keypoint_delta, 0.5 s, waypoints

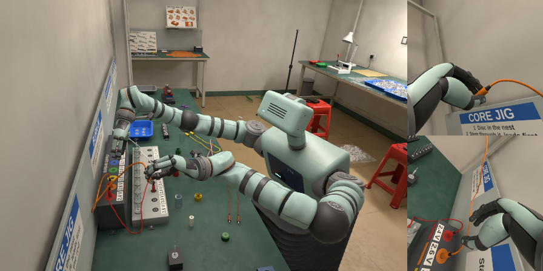R -260 487 805, -13 98 -14, -12 -16 -98, 30, tips 12 18 104, 20 61 105, 6 61 105. L -111 395 559, -89 38 -24, 22 83 51, 7, tips 12 -29 104, 19 -49 105, 5 -50 105. Base. Camera 747, 2 45 89, 100 -5 0

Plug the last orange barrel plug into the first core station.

R545464459597493485546501494t500500500i500500500m500500500 L513506515499494496502506503t503486495i499508497m499507498 B500500500
